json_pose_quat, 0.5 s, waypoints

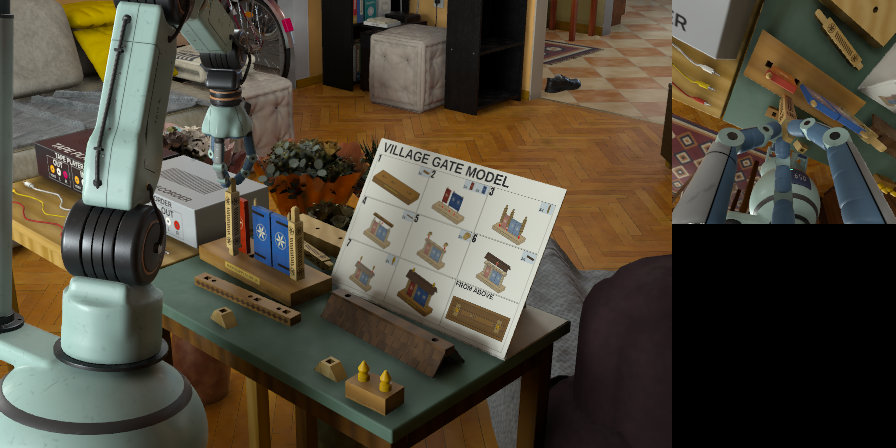R 408 171 204, -1 1 -100, -21 -98 -1, 10, tips 0 -12 146, 13 6 146, -12 5 146. Base. Camera -877 -978 812, 76 53 -38, 57 -82 -1
{"arm": {"position": [0.408, 0.171, 0.204], "rotation": [0.006, -0.994, 0.107, 0.003], "gripper": 0.010, "thumb": [0.000, -0.012, 0.146], "index": [0.013, 0.006, 0.146], "middle": [-0.012, 0.005, 0.146]}, "base": [0.000, 0.000, 0.000]}

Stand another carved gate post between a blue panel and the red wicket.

{"arm": {"position": [0.420, 0.167, 0.202], "rotation": [0.005, -0.994, 0.111, 0.003], "gripper": 0.007, "index": [0.010, 0.005, 0.145], "middle": [-0.009, 0.005, 0.145]}, "base": [-0.001, 0.000, 0.000]}
